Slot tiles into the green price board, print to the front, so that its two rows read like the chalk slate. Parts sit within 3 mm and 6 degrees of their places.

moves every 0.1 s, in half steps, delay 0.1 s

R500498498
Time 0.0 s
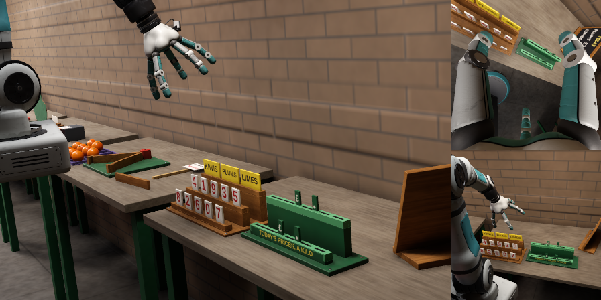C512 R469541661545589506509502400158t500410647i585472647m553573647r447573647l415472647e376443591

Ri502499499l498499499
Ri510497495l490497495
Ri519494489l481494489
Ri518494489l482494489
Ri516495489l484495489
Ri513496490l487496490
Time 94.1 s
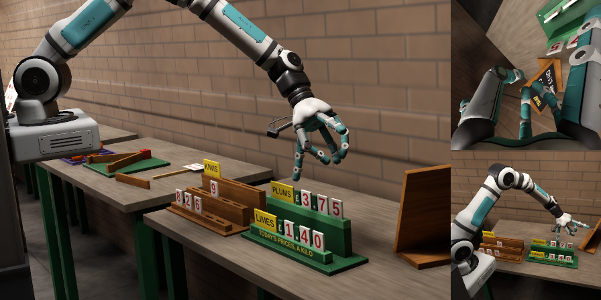C512 R553587605533580450585497552024t500480646i612464630m512516647r488516647l387463629e452475639

R487448460
R493468475
R498484488
R497494497
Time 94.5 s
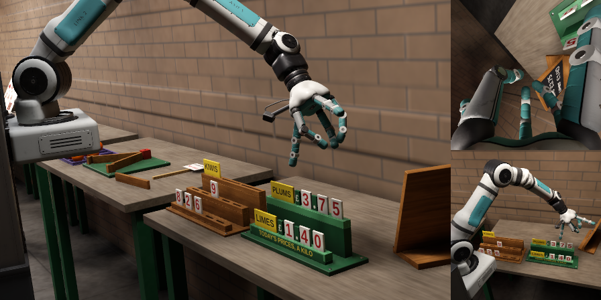C512 R551578598533580450585497552024t500480646i612464630m512516647r488516647l387463629e447469635

hold
hold
R498498500
hold
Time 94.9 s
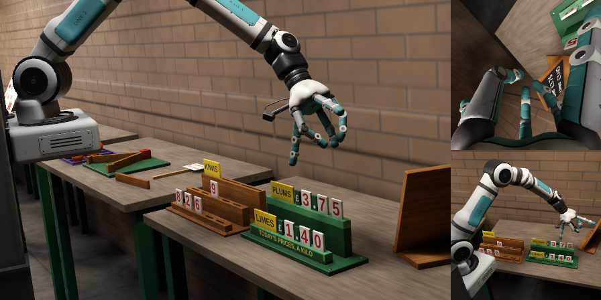C512 R551577598533580450585498552024t500480646i612464630m512516647r488516647l387463629e446469635

hold
hold
hold
hold
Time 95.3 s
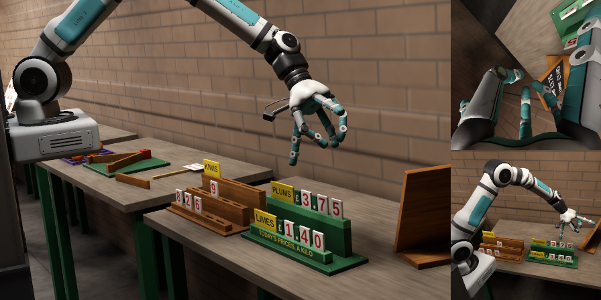C512 R551577598533580450585498552024t500480646i612464630m512516647r488516647l387463629e446469635

done
